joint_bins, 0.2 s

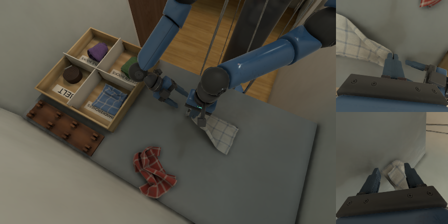R joints 15 6 54 43 -90 -77, 363 -135 53, -18 75 -63, -70 36 62, 61. L joints -37 6 81 2 -78 -134, 420 -48 116, 11 -12 -99, 15 -98 14, 2. Torso joints 838. Base. Camera 664 9 731, -30 -22 -93, -50 86 -4

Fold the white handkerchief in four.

131 126 131 127 127 120 174 123 124 138 122 125 148 1 128 128 128 128
